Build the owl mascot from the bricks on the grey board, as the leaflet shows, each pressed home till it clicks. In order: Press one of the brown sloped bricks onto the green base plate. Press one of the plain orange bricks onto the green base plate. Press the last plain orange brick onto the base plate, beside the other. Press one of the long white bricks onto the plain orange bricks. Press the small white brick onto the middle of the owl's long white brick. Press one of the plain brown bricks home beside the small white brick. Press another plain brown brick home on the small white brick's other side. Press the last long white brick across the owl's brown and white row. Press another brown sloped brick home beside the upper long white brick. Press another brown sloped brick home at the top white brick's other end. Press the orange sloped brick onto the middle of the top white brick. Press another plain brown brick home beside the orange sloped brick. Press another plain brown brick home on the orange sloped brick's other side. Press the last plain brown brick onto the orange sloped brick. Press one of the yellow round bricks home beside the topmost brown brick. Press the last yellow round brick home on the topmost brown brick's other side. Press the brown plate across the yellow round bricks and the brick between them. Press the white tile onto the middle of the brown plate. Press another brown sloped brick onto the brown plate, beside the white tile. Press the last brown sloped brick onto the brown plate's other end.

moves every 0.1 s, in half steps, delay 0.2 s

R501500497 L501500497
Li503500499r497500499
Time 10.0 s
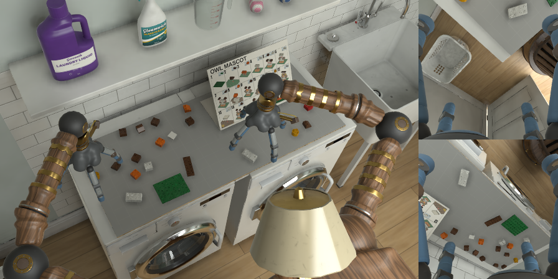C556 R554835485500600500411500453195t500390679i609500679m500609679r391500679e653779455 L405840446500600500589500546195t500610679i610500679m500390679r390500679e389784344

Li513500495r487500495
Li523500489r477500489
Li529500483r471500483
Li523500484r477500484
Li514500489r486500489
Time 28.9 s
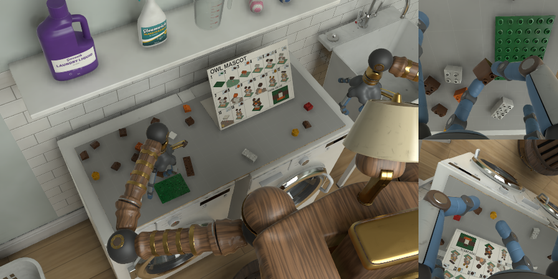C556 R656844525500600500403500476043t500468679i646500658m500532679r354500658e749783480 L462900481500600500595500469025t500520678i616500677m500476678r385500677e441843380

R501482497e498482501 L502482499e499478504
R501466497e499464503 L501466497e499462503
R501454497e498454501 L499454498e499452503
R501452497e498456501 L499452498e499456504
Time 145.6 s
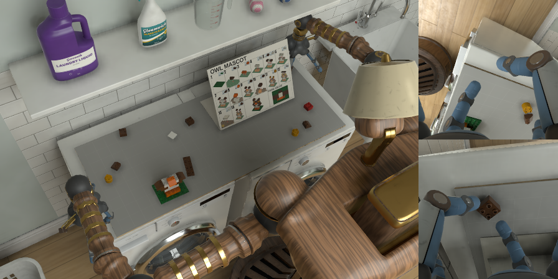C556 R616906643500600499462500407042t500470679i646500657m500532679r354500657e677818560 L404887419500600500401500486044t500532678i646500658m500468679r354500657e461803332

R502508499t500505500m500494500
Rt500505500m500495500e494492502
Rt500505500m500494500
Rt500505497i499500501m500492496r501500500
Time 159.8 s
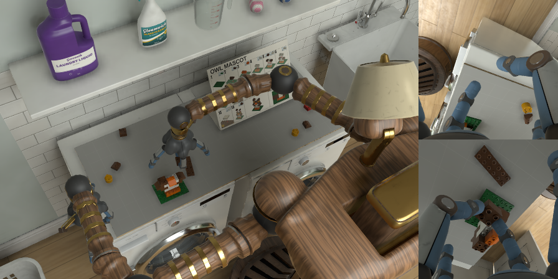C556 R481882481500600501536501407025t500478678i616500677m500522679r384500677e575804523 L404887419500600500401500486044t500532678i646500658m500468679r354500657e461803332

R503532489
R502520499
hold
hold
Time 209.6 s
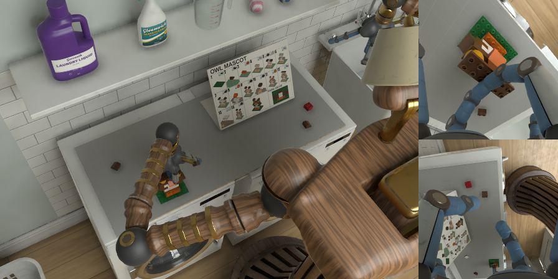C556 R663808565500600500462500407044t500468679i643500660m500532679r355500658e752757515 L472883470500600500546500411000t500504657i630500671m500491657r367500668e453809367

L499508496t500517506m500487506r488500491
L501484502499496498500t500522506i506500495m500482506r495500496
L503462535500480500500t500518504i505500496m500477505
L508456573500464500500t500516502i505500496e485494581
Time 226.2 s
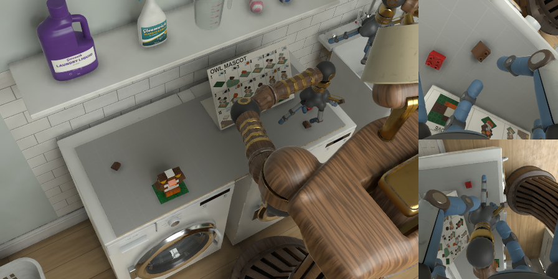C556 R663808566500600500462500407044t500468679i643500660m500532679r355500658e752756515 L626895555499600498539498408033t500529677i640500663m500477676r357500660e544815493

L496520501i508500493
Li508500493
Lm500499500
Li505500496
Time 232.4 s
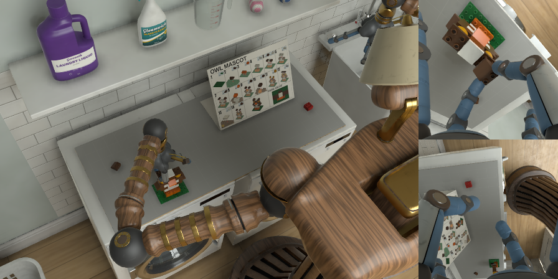C556 R663807565500600500462500407044t500468679i643500660m500532679r355500658e752757515 L463874465501600498545498411025t500522678i624500674m500478678r373500672e451799363

hold
L502500499
hold
hold
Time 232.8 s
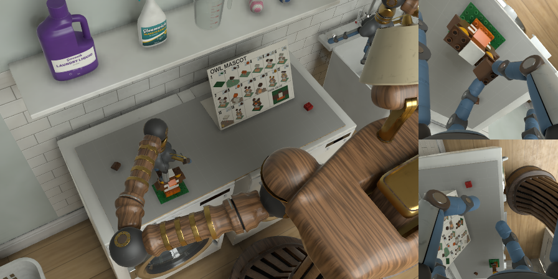C556 R663807565500600500462500407044t500468679i643500660m500532679r355500658e752757515 L463874465501600498545498411025t500522678i624500674m500478678r373500672e451799363

L503506497
L505508496502498499500
L505508496
L501506497
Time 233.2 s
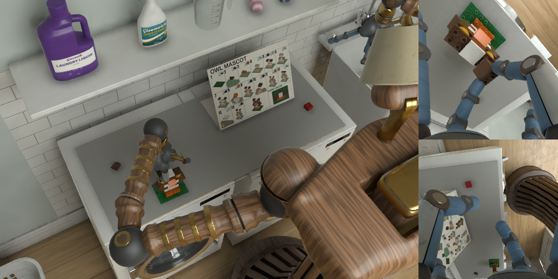C556 R663807565500600500462500407044t500468679i643500660m500532679r355500658e752757515 L464875465501600499546498411025t500522678i624500674m500478678r373500672e451800363

L500506500
L502506499
L501508497
L501512497
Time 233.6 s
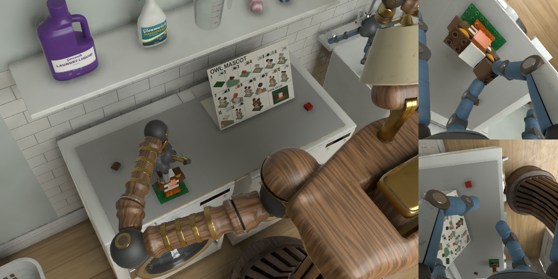C556 R663807565500600500462500407044t500468679i643500660m500532679r355500658e752757515 L464876466501600499546499411025t500522678i624500674m500478678r373500672e452801363

L501518497
L501522497
L501520497
hold
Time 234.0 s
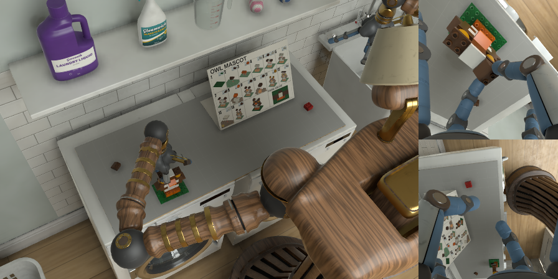C556 R663807565500600500462500407044t500468679i643500660m500532679r355500658e752757515 L464877465501600499546499411025t500522678i624500674m500478678r373500672e452802363

hold
L501508497t500489494i503500498m500517491r499500499
L501500497t500499500i501500500m500501500r499500500
L501500497t500501500m500499500
L501500497t500501500m500499500r498500499
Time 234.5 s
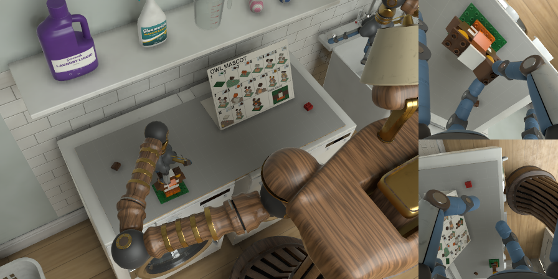C556 R663808565500600500462500407044t500468679i643500660m500532679r355500658e752757515 L464877465501600499546499411026t500523678i623500675m500477678r375500673e452801363

L501496497t500502499m500499499
L501490497t500502499m500498499
L499472498500502500500t500507500i511500493m500493500r491500494
L491456497500508500500t500506501i516500489r490500493
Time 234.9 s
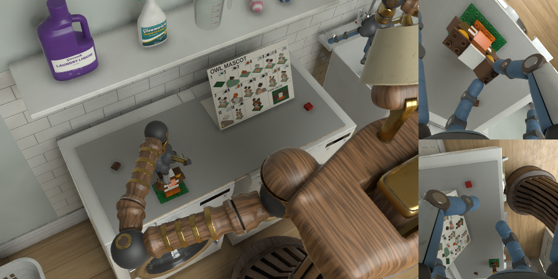C556 R663807565500600500462500407044t500468679i643500660m500532679r355500658e752757515 L464876465501600499546499411031t500525678i625500674m500475678r372500672e452801363

L458460493500530500500i515500489m500495501e491456492
L425474489500554500500i510500492r492500494e492450488
L408492491502568499500i508500493r494500495e491444492
L406510496502570499500i505500496r495500495e491454503
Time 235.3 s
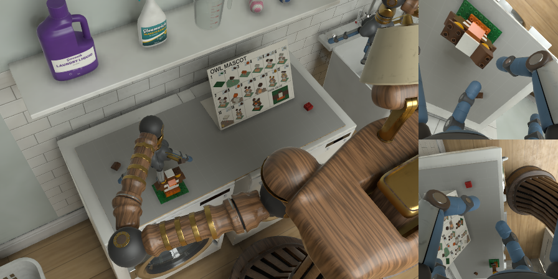C556 R663807565500600500462500407044t500468679i643500660m500532679r355500658e752756515 L455868464501600499525499403043t500531679i639500664m500469679r362500665e450793361

L406526502501570502500i505500496r495500496e492480515
L410550513501568502500i505500496r495500496e493506530
L413566529501560502500e492518545
L419568548501542502500r495500496e489524569
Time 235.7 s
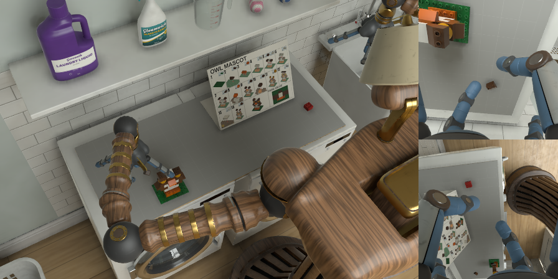C556 R663807565500600500462500407044t500468679i643500660m500532679r355500658e752756515 L435873466501600499472499404043t500531679i644500659m500469679r359500662e448788364

L431566565501522504500r497500497e491530581
L448570579501506504500e495534592
L464570582501496504500r498500498
L474564574501492504500r496500497
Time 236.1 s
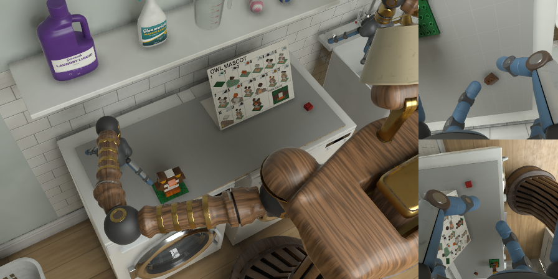C556 R663807565500600500462500407044t500468679i643500660m500532679r355500658e752757515 L419888479502600499453500412043t500531679i646500658m500469679r357500660e447794382

L480554561501490504500
L487540544r498500498
L495526529501496504500
L500512513
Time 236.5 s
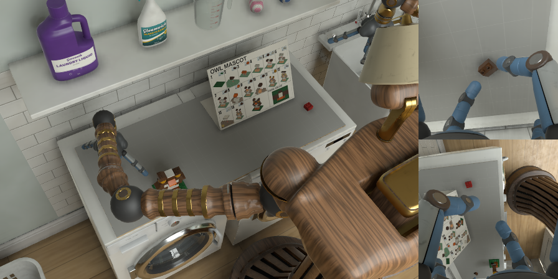C556 R663807566500600500462500407044t500468679i643500660m500532679r355500658e752756515 L414899493501600499458500409043t500531679i646500657m500469679r354500657e448802399

hold
hold
L500522500502504499500e503506508
L496542499502508499500t500497500m500502500e506514513
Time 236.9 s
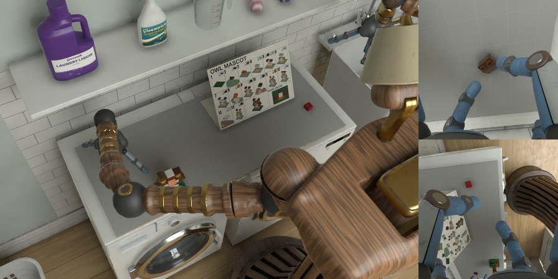C556 R663807565500600500462500407044t500468679i643500660m500532679r355500658e752756515 L414901495500600499459499409043t500531679i646500657m500469679r354500657e449802401

L497540499t500495500m500504500
L500526500501502502500t500495500
L502514499t500495500m500505500
L501506497t500495500m500505500
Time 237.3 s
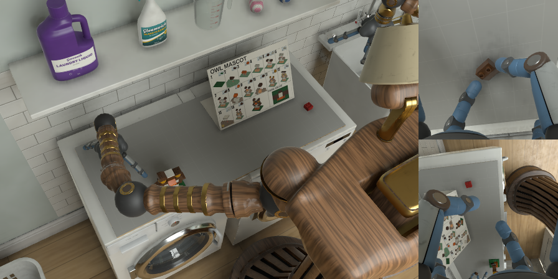C556 R663808566500600500462500407044t500468679i643500660m500532679r355500658e752756515 L413908495500600500455500411036t500527679i646500657m500471679r354500657e450806403

Lt500495500m500505500
Lt500495500m500505500
Lt500496498i499500501m500507497r501500501
Lt500487492i495500504m500520488r506500505
Lt500479486i493500506m500531479r507500506
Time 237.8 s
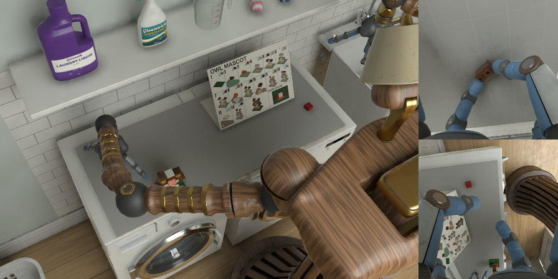C556 R663807565500600500462500407044t500468679i643500660m500532679r355500658e752756515 L413909495500600500455500411028t500522680i646500658m500475680r354500658e450806403

L501496497t500477485i492500506m500533478r508500506
L501470497t500477486i492500506r508500506
L508444497500496500500i492500506m500532480r508500506
L546434491500480500500i492500505r508500505e487466467
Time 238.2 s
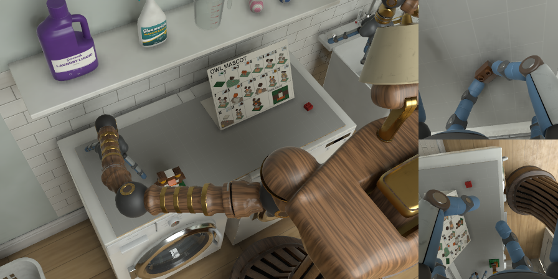C556 R663808566500600500462500407044t500468679i643500660m500532679r355500658e752756515 L413906495500600500455500411025t500521678i637500664m500477678r363500665e450805402

L587440483499464498500i492500505r508500505e490474451
L609442480499456498500i492500505r508500505e494480449
L616444480499454498500i492500505r508500505e496486457
L618446481499454498500i491500505r509500505e497488467
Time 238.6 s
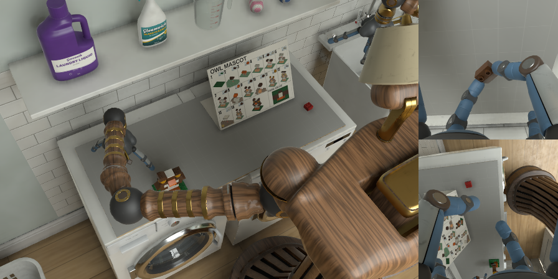C556 R663807565500600500462500407044t500468679i643500660m500532679r355500658e752756515 L429892492499600500477500403025t500521678i628500671m500477678r372500671e447799392

L616444482499456496500i492500504r507500504
L615440478499460496500
L613442473499464496500i495500502r504500502
L609444461499462496500e500490481
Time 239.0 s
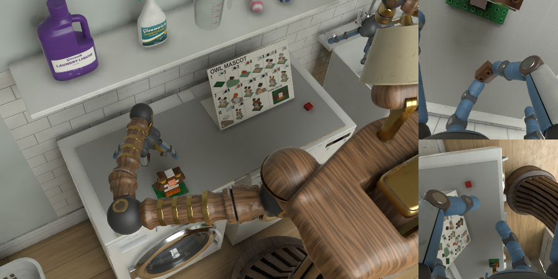C556 R663808566500600500462500407044t500468679i643500660m500532679r355500658e752757515 L454879488499600500510501400025t500521678i619500676m500477678r381500676e447797384

L606452450497460497500
L589474445497462497500
L569500447499468496500
L537522466499480496500
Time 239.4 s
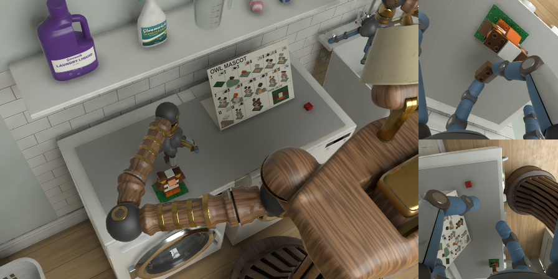C556 R663808565500600500462500407044t500468679i643500660m500532679r355500658e752756515 L476869478499600500538500407025t500521678i616500677m500477678r383500677e448797378

L513534487
L501526497
L500510500
hold
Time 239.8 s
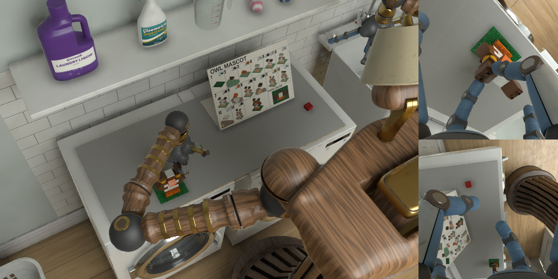C556 R663807565500600500462500407044t500468679i643500660m500532679r355500658e752756515 L481874474500600499546499411025t500521678i616500677m500477678r383500677e449802375

hold
hold
L501502497
hold
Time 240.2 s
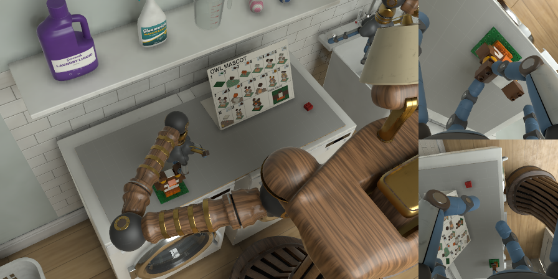C556 R663807565500600500462500407044t500468679i643500660m500532679r355500658e752756515 L481874474501600499546499411025t500521678i616500677m500477678r383500677e449802375

L501504496
hold
hold
hold
L496504495e498494494
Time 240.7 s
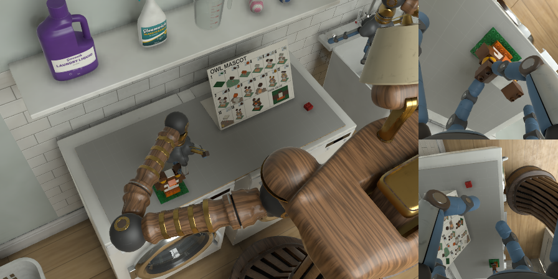C556 R663807565500600500462500407044t500468679i643500660m500532679r355500658e752756515 L481875474501600499546499411025t500521678i616500677m500477678r383500677e449802375

L492506494502500499500e500496487
L494506494e501498491
L499506496
L499506498
L499508498
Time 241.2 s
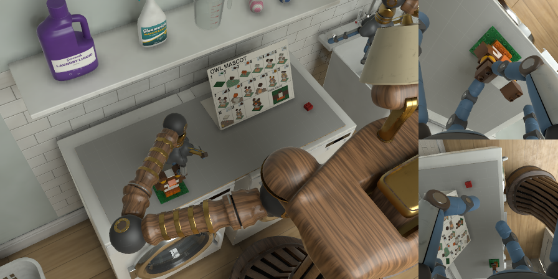C556 R663807565500600500462500407044t500468679i643500660m500532679r355500658e752756515 L479876473501600500546499411025t500521678i616500677m500477678r383500677e450801373

L501510497
L499514498
L499520498
L499526498
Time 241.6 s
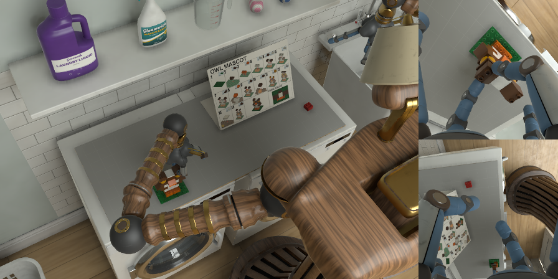C556 R663808565500600500462500407044t500468679i643500660m500532679r355500658e752756515 L480876473501600500546499411025t500521678i616500677m500477678r383500677e450802373

L499526496
hold
hold
hold
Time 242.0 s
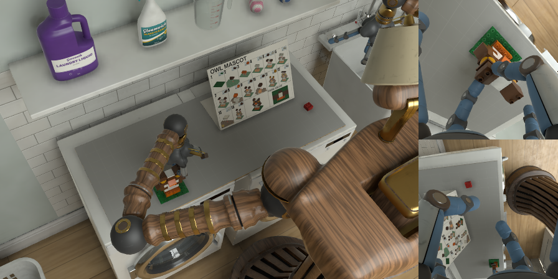C556 R663808565500600500462500407044t500468679i643500660m500532679r355500658e752756515 L480876473501600500546500411024t500520677i616500677m500477677r383500677e450802373

L499508498
L499494498
L499494498
hold
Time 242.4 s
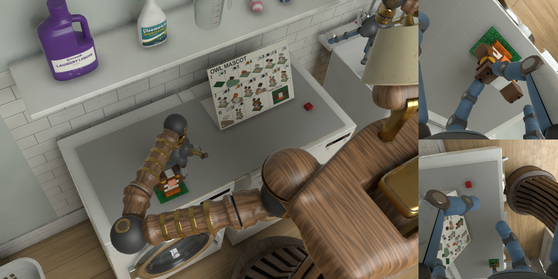C556 R663808566500600500462500407044t500468679i643500660m500532679r355500658e752757515 L479876473501600500546499411025t500521678i616500677m499477678r383500677e450802374

hold
hold
L501502497501502497500
L501506496503502497500
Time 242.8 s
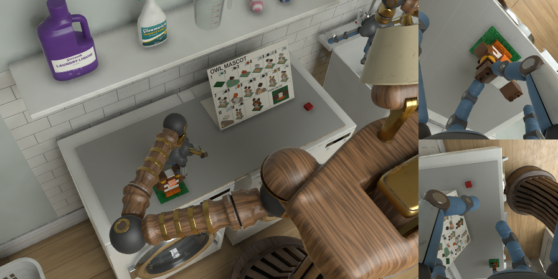C556 R663807565500600500462500407044t500468679i643500660m500532679r355500658e752756515 L480875473501600500546499411025t500521678i616500677m500476678r383500677e450802373

L501508496503502497500
L501508497
L501510497
L501514497
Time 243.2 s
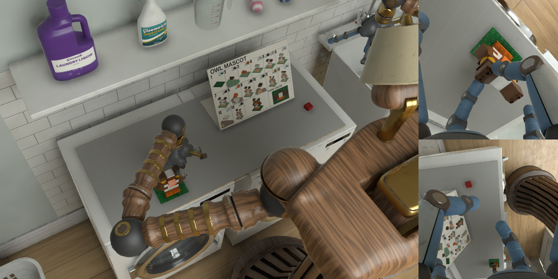C556 R663807565500600500462500407044t500468679i643500660m500532679r355500658e752756515 L480876473503600501544500410025t500521678i616500677m500476678r383500677e450803371

L499520498
L499526498
hold
L499524498
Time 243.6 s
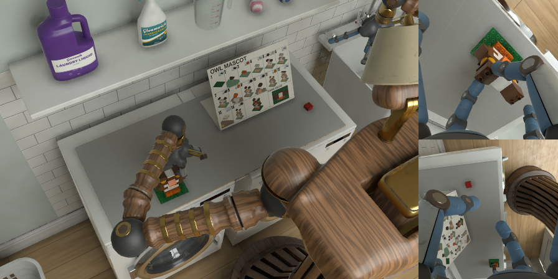C556 R663807565500600500462500407044t500468679i643500660m500532679r355500658e752756515 L480876473503600502544500410024t500520677i616500677m500476677r383500677e450803371

L499524498500500500500
hold
L499522498
L499508498
L499494498e496490501
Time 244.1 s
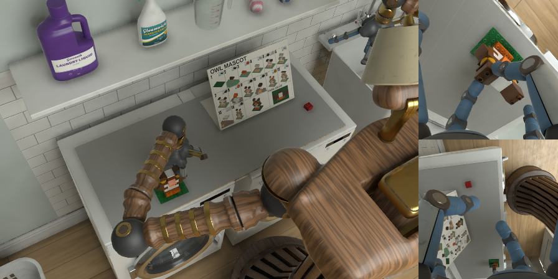C556 R663808565500600500462500407044t500468679i643500660m500532679r355500658e752757515 L480876473502600502544501410024t500520677i616500677m500476677r383500677e450803372

L499492498
hold
hold
hold
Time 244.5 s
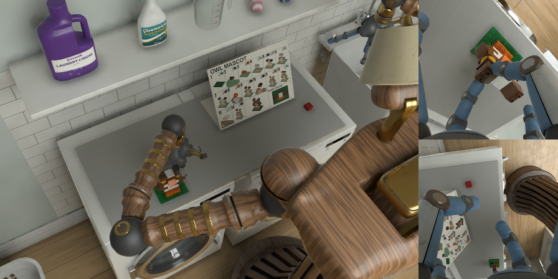C556 R663808566500600500462500407044t500468679i643500660m500532679r355500658e752757515 L479875473503600502544500410025t500521678i616500677m500476678r383500677e450802372

L501504497502498499500
L502508499501498497500
L502508499
L501508497
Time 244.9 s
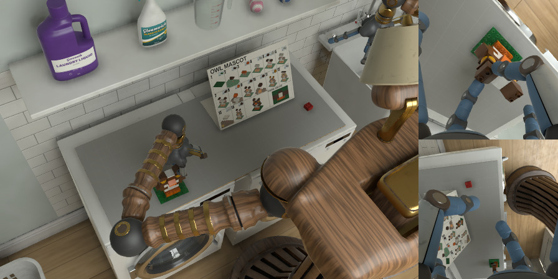C556 R663807565500600500462500407044t500468679i643500660m500532679r355500658e752756515 L480875473503600502545501411025t500521678i616500677m500476678r383500677e450803371

L501510497
L501512497
L501516497
L501522497
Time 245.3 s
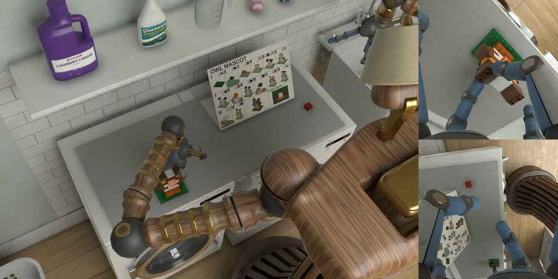C556 R663807565500600500462500407044t500468679i643500660m500532679r355500658e752756515 L480877473504600502545500411025t500521678i616500677m500476678r383500677e451803371

L501518497
hold
hold
L501508497t500489494m500518491
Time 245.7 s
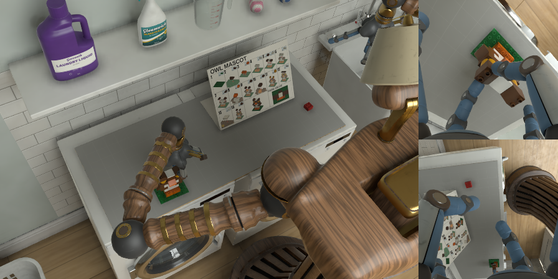C556 R663808565500600500462500407044t500468679i643500660m500532679r355500658e752757515 L480878473504600502545501411025t500521677i616500677m500476678r383500677e451804371

L501502497t500499500m500501500
L501500497t500501500m500499500
L501500497t500501500m500499500
L501498497t500502499m500499499
L501492497t500502499m500498499
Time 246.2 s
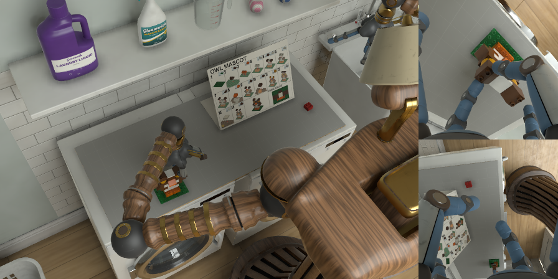C556 R663808566500600500462500407044t500468679i643500660m500532679r355500658e752757515 L480877473504600502545500411029t500523678i616500677m500474679r383500677e451804371

L501474497t500508500i513500494m500494500r488500493
L499454498t500507501i520500489m500494501r483500490e491470505
L499428498i520500488m500496501r477500485e487456506
L502406499499500503500t500502501i515500489r482500487e483442512
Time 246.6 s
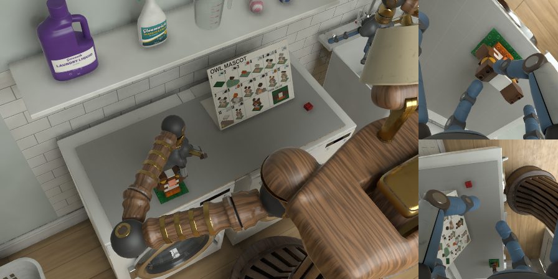C556 R663807565500600500462500407044t500468679i643500660m500532679r355500658e752756515 L480873473504600502545500411038t500528678i622500674m500471678r378500674e450801371

L502396499497500503500i512500491r488500491
L502398499497500503500i509500493r493500494
L502412499497500503500r496500497
L501428497i502500498e491446518
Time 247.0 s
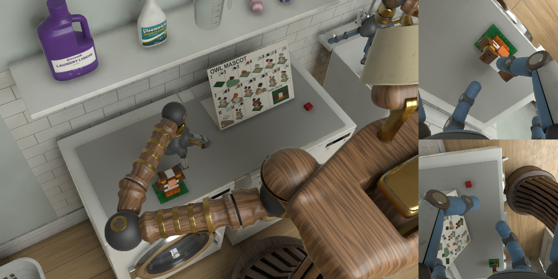C556 R663807565500600500462500407044t500468679i643500660m500532679r355500658e752756515 L480852473502600501545500411044t500531679i642500661m500468679r357500660e447788374

L499448498498500501500e494458513
L499466498i502500498
L499484498i503500497
L499496498
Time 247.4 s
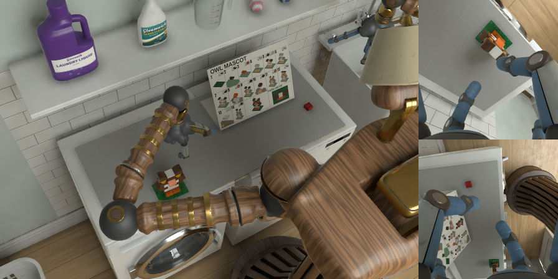C556 R663807565500600500462500407044t500468679i643500660m500532679r355500658e752757515 L480838473500600500545500411044t500531679i644500660m500468679r354500658e445780376

hold
L501502497
hold
hold
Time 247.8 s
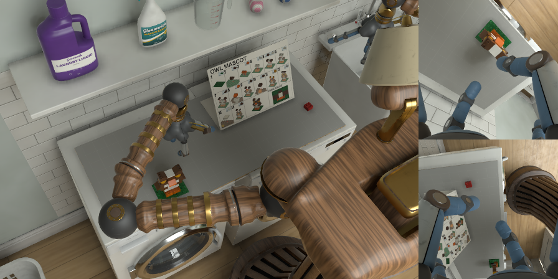C556 R663807565500600500462500407044t500468679i643500660m500532679r355500658e752757515 L480836473500600500545500411044t500531679i643500660m500468679r354500658e445779376

hold
hold
hold
hold
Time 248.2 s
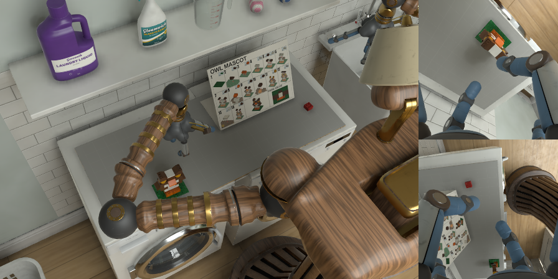C556 R663807565500600500462500407044t500468679i643500660m500532679r355500658e752757515 L480836473500600500545500411044t500531679i643500660m500468679r354500658e445780376

hold
hold
hold
hold
